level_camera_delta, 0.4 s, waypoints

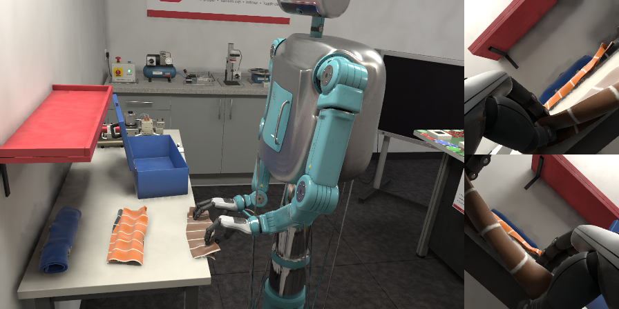R -58 778 1268, -69 69 -21, -66 -73 -21, 50, tips 15 14 125, 21 79 125, 4 80 125. L -24 748 1104, -66 74 -10, 73 67 11, 0, tips 15 -39 124, 21 -53 125, 5 -53 125. Base. Camera 768, 2 37 93, 100 -6 0

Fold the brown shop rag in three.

R510502502500500499497t500500500i500498500m500497499 L505500502t502484494i500511496m500506498
